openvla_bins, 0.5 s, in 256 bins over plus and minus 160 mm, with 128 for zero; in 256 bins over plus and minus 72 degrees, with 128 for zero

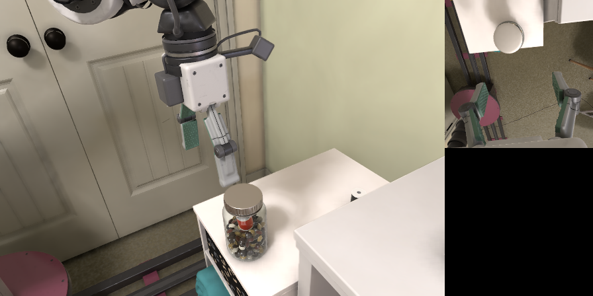R -20 18 473, 10 84 54, 51 42 -75, 100. Camera 509, -10 -84 -54

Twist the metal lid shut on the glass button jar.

124 127 124 128 128 128 203
